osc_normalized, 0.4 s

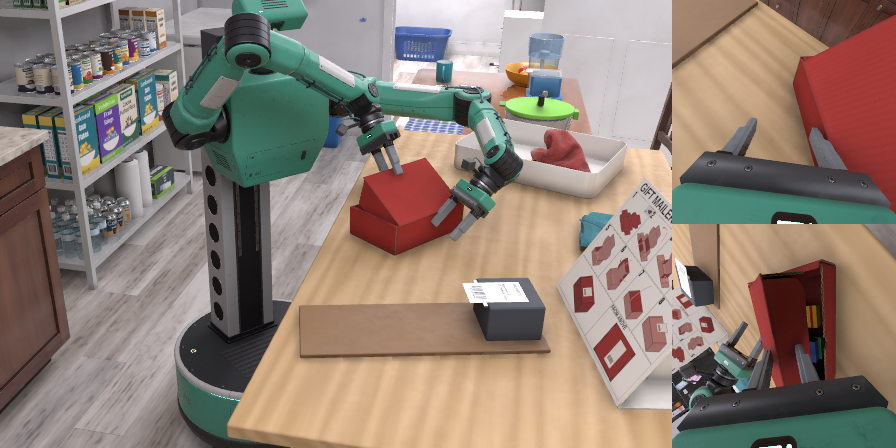R 499 94 147, 59 3 -80, -80 -7 -59, 33. L 678 112 57, -18 -68 -71, -97 26 0, 78. Base. Camera 1825 -1113 838, -72 56 -42, 61 79 1

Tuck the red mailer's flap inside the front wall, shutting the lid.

[-0.081, -0.014, -0.141, 0.016, -0.135, 0.006, 0.37, -0.001, 0.005, -0.003, 0.000, 0.000, 0.000, -0.45, 0.000, 0.000, 0.000]
